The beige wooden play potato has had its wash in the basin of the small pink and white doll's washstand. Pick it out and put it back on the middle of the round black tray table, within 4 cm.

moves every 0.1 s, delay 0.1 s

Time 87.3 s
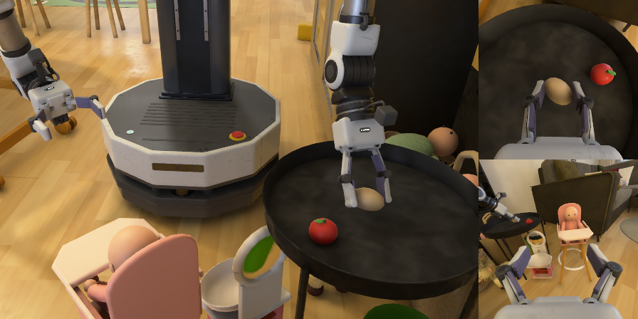C532 R425596434564507424424507436096e387515460 L555613400512577438402499479047e550496456

L501506501
L500501501
hold
hold
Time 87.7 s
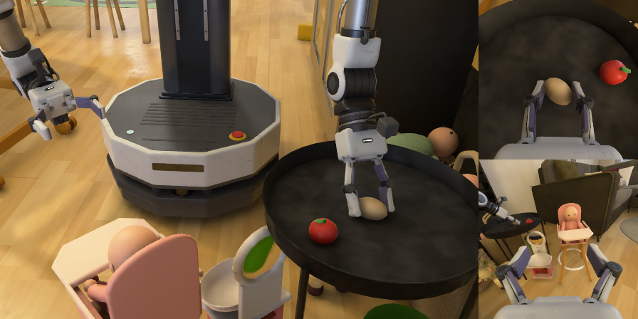C532 R425596434564507424424507436096e387515460 L557617400513577437402500479047e550499455

L500500501500500500522
hold
hold
hold
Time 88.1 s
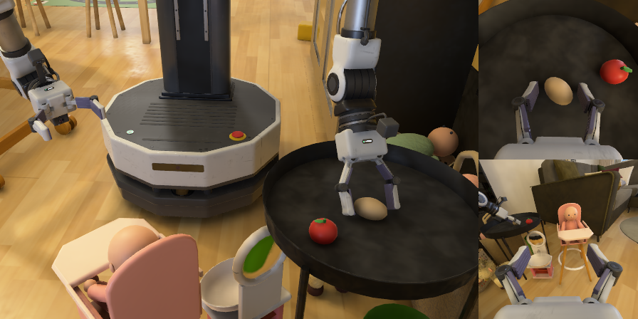C532 R425596434564507424424507436096e387515460 L557618400513577437402500479069e550500455

L499495502
L498488505
L498478510
L497467514
